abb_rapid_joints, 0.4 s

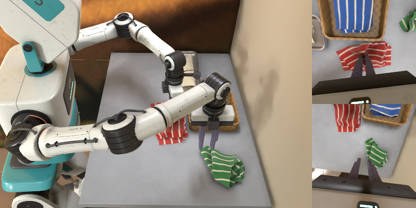R joints 113 20 -112 54 -65 92 -54, 596 -195 132, 0 0 -100, 99 -10 0, 27. L joints 101 15 -99 75 -78 87 63, 518 53 51, 0 0 -100, 6 -100 0, 11. Torso joints 302. Base. Camera 357 -829 938, 8 72 -68, 99 -10 0
T_ROB_R: MoveAbsJ [112.7,19.9,-112.3,53.9,-64.8,91.6,-53.8], vmax, fine, tool0;
T_ROB_R: g_MoveTo 27.5;
T_ROB_L: MoveAbsJ [101.3,14.7,-99.2,75.3,-77.7,87.1,63.1], vmax, fine, tool0;
T_ROB_L: g_MoveTo 10.6;
Set_torso [301.6];
Set_base [0.0,0.0,0.0];

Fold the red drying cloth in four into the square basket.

T_ROB_L: MoveAbsJ [100.0,14.5,-99.8,75.0,-78.7,85.8,63.0], vmax, fine, tool0;
T_ROB_L: g_MoveTo 5.6;
Set_base [-0.1,0.0,0.0];
